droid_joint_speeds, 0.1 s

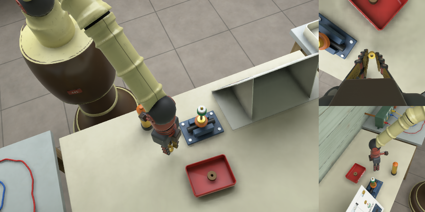R joints -35 33 32 74 0 41 -16, 567 371 61, 1 0 -100, 78 -63 1, 23. Torso joints 246. Camera 932 381 995, -50 -2 -87, 16 98 -11

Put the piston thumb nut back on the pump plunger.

[-0.05, -0.20, -0.12, 0.05, -0.02, 0.30, -0.59, 0.87, 0.000]
